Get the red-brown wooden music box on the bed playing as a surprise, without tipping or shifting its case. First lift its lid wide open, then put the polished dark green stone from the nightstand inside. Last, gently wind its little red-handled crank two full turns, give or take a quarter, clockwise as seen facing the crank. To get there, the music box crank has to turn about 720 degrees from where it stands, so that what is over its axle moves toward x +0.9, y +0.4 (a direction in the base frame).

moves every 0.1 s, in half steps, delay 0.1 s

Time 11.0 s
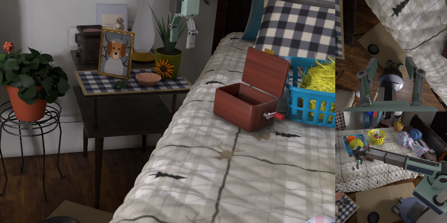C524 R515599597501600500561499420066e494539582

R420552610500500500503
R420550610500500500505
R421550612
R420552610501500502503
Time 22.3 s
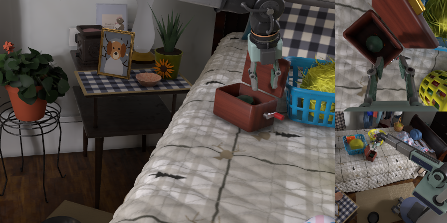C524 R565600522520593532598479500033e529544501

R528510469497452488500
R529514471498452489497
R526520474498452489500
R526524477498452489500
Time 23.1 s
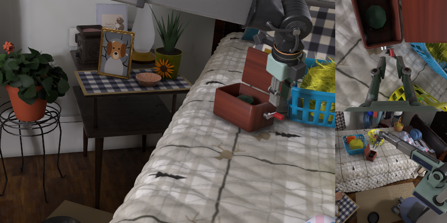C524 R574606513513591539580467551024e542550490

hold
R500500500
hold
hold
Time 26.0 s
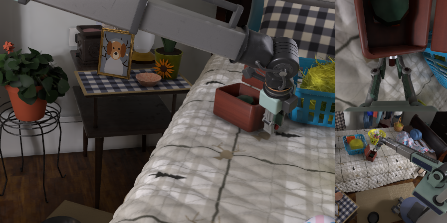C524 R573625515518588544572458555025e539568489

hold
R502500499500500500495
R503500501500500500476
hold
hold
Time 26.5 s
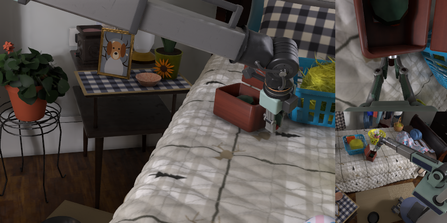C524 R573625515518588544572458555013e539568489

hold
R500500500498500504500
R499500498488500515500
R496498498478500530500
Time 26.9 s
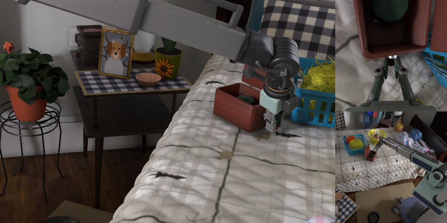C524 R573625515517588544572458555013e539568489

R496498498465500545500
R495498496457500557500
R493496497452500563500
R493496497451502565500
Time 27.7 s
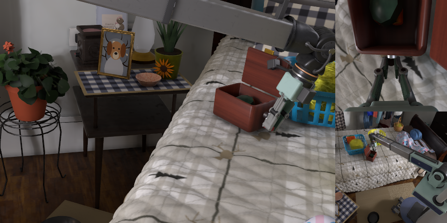C524 R572624514460592499575533557013e568566509

hold
hold
R497502499498500504500
R499500498502500499500
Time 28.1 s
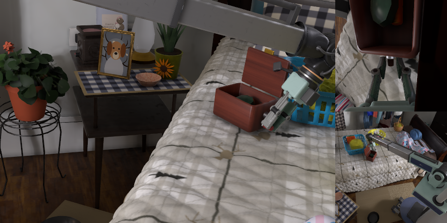C524 R571624514448585491570548553024e577570516

R499500498513500483500
R498498497529500463500
R492498495550500436500
R489498493567500414500
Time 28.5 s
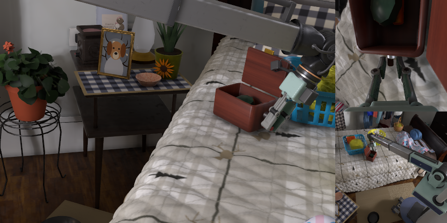C524 R571624514458591499574535557024e573568513

R489500493579500400500
R490498492580502394500
R493498493570502408500
R496498490554504424500
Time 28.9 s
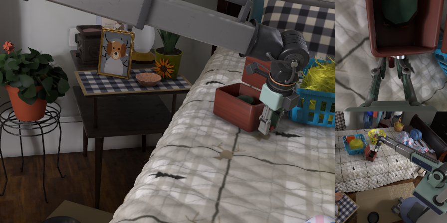C524 R569625513509592539575468558024e544565492

R499498494534504453500
R500500496518502475500
hold
hold
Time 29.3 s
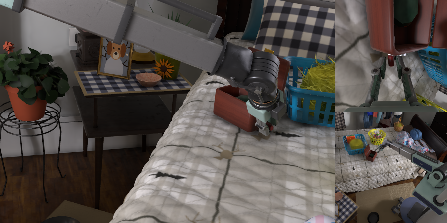C524 R569624512532577555563439548024e527573481

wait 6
R498500501500500500476
hold
hold
hold
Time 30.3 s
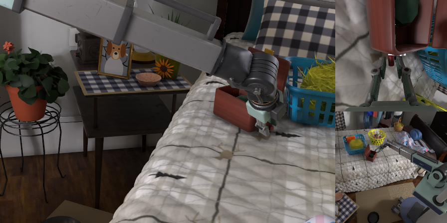C524 R569624512533577555563439548024e526573481

hold
hold
R499498498495500508500
R498496497485500518500
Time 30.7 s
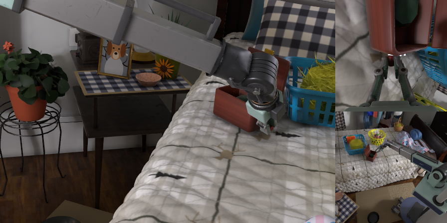C524 R569624512533576556563438548013e526573481

R496492498475500532500
R496490498466500544500
R496488498462498552500
R497486499458498554500
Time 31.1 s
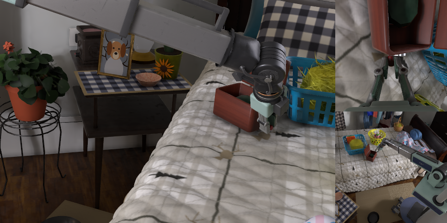C524 R568623512521586546571454554013e532568485

R499486498456500555500
R500486500456500555500
R501486502456500555500
R504488502457500557500
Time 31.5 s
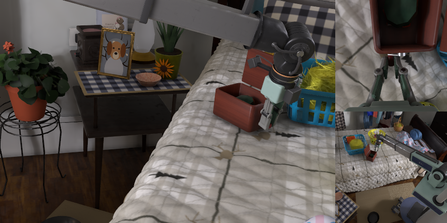C524 R568621511492597524579492560013e549561496

R505488504457500557500
R505490504457500557500
R505492504462500549500
R505496504472500538500
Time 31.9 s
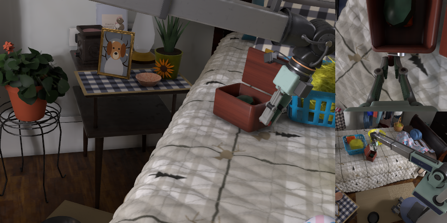C524 R568619512460592500575532557013e567562509

R502498503482500525511
R501500502
hold
hold
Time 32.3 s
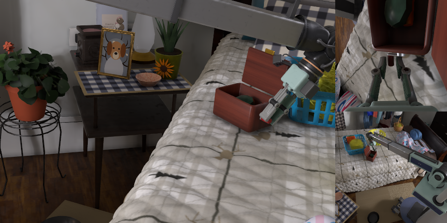C524 R569619512445582488568553551025e576566515

R500500500506500491500
R499500498519500477500
R495498496535500455500
R493498493551500434500
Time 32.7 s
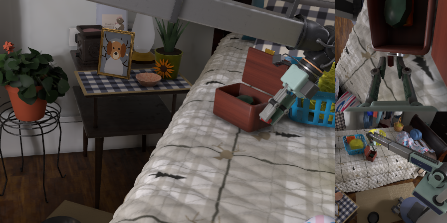C524 R569619512448585491570549553025e575565514

R491498494566500412500
R491500494578500398500
R490500495584500392500
R491500494582500393500
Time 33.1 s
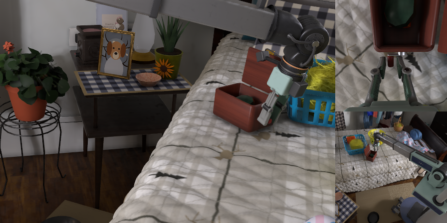C524 R568619511487597522579497561025e551559497

R493500493571502405500
R495500491558504422500
R496500490539504445500
R500502493523502469500
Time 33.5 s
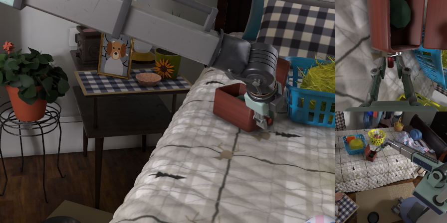C524 R566619511535573559559434546025e522570478

hold
hold
hold
hold
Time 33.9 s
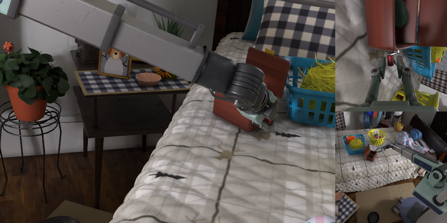C524 R566619510545561565550422538025e517576474

R497500499500502500495
R496500498500502500476
hold
hold
R497500499
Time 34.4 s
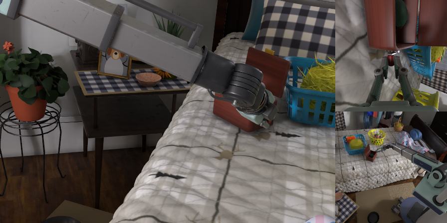C524 R566619510545561565550422538013e517576474

R497500499497500502500
R498494501488500515500
R501488502477500531500
R503484505465500545500
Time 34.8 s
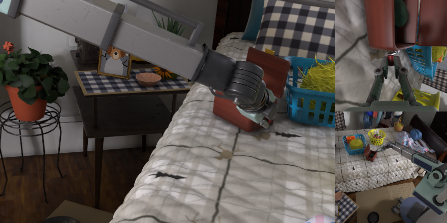C524 R566619510543565563554425540013e517575474

R506480506456498555500
R510480508452498563500
R512480509451498565500
R514482510449500566500
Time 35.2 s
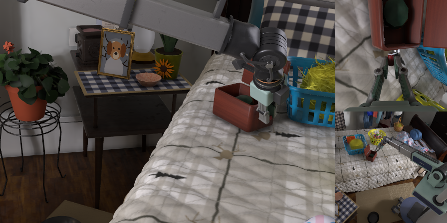C524 R567616511518588545572457554013e530562483

R516484511448500565500
R517486513448500565500
R518490515449500566500
R519494516449500566500
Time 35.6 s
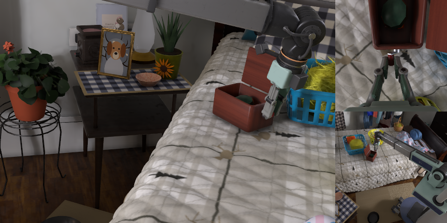C524 R569614512483597518580503560013e551554498

R519496516453500564500
R516500514462498552500
R511502510474500537511
R506502506485500521500
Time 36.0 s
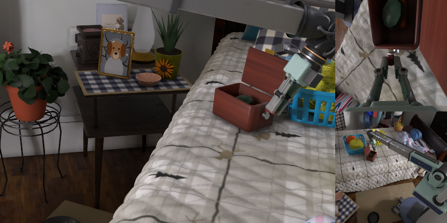C524 R572613514451587493572545553013e574558514

hold
hold
hold
hold
hold
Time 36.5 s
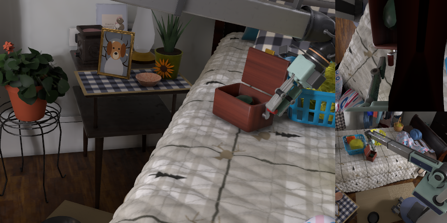C524 R573613515445583489569552551025e579561517

hold
R500504500
R501508502
R507508507503500498500
R515504512504500495500
R518500515505500492500
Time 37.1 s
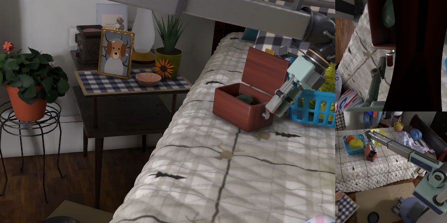C524 R573614515446583490569551551025e580562517

R522498517506500491500
R522502517506500491500
R519506516508500490500
R516512514507500489500
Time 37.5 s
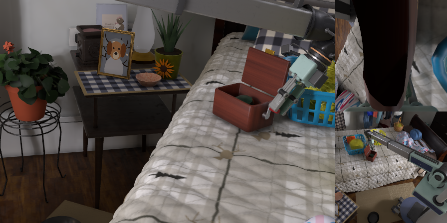C524 R576614517449586492571547553025e581560518

R514516510510500486500
R510520508510500486500
R509522506512500485500
R504524502511500484500
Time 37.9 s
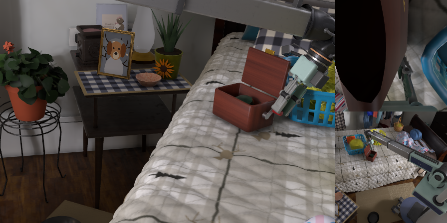C524 R578616519455589496573540555025e580560518

R503522501513500483500
R498514497519500474500
R492502495530500461500
R486494490541500444500
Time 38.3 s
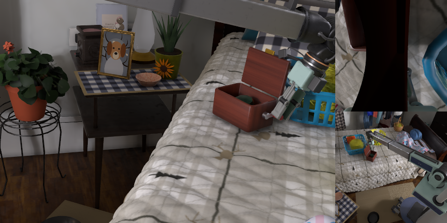C524 R578619520464593503577528557025e575561514

R483488487551500434500
R482490485551500434500
R483494487544500442500
R489506490
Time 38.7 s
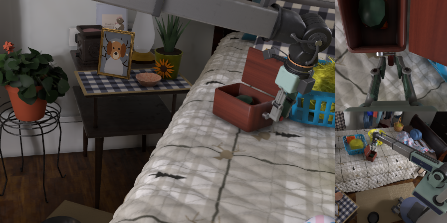C524 R576618518495596527579487560025e554558500

R494514494509500485500
R498522497498500501500
R496526498495500508500
R495526496494500509500
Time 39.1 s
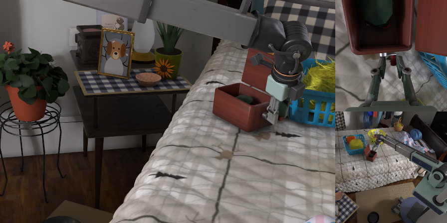C524 R575619517510592537576469557025e545561494

R492524495492500510500
R491522494492500510500
R489520493491500512500
R488518491493500511500
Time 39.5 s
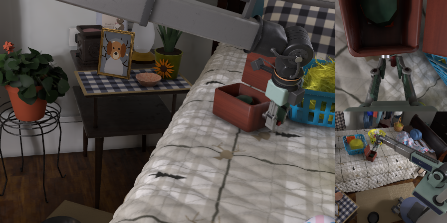C524 R574623516505594534577475558025e547564495

R489514493494500509500
R492508495504500495500
R499502498513500480500
R501496502523500469500
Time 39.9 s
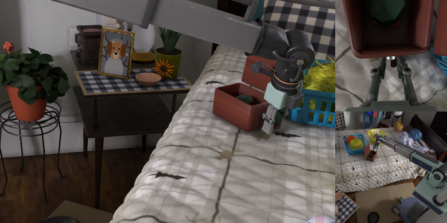C524 R572626515501595531578480559025e548566496

R503490501524500466500
R500492500518500475500
hold
R500498500504500495500
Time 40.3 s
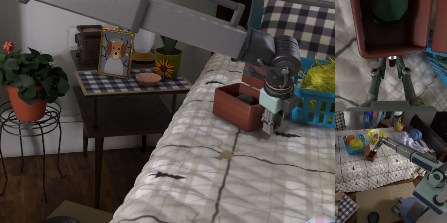C524 R572625515516589542573460555025e539568490

hold
hold
hold
R500500500500500500476
hold
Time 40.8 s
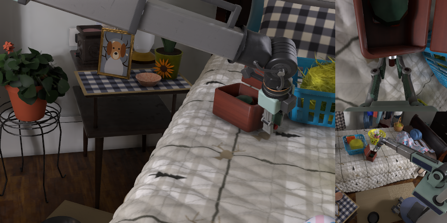C524 R572625515518588544573458554025e538568489

hold
hold
R500500500
hold
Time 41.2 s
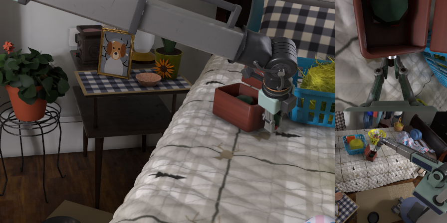C524 R572625515518588544573458554013e538568489

R500500500494500509500
R499498498483500522500
R498498497470500539500
R496496498460500553500
R495496496453500562500
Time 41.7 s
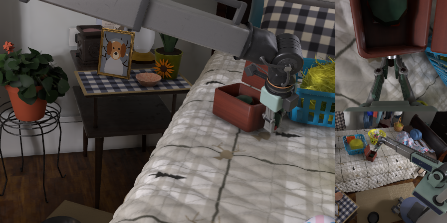C524 R572625515509592538576469557013e543566492

R495494496450500564500
R495494496449500566500
R495496496449500566500
R496496498455500561500
